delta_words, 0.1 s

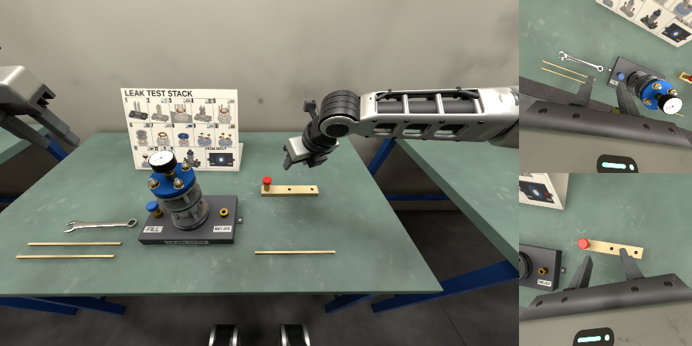R 103 331 361, -15 90 41, 93 -1 36, 49. L -385 191 273, -3 98 21, 99 0 16, 42. Base. Head 0 46. Camera 1299, 0 72 70, 100 0 0

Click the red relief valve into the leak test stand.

R left 48 down 37 away 15 tipaway 2 ccw 6 tipleft 1 L left 6 up 9 away 1 ccw 2 E500500
